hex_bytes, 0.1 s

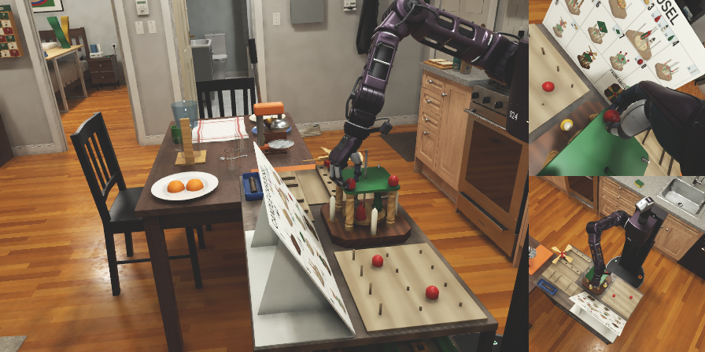R 190 451 961, 25 96 7, -92 26 -28, 19, tips 12 23 104, 20 54 105, 5 55 105, -9 36 47, -18 35 43. Base. Camera 617, -2 40 91, 100 5 0

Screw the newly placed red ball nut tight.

8017FC8027FD8BCAACF1F800800800800800800800800800800800800800800800800800800
